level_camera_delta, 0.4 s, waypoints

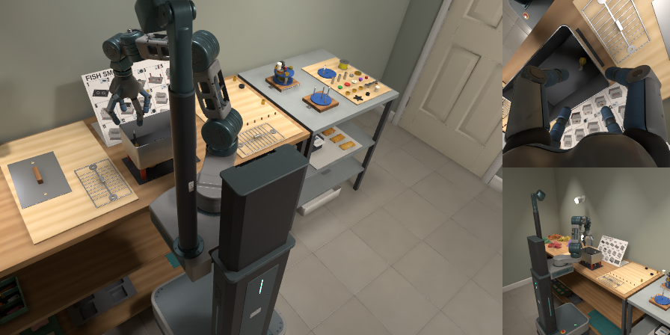R -364 825 1122, 3 100 1, -68 1 73, 90, tips 0 -53 158, 56 0 158, 0 56 158, -56 0 158. Base. Camera 1063, 6 68 73, 100 -9 0

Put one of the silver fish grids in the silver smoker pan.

R424521442499506502462t500520500i480500500m500480500r520500500 B500500500
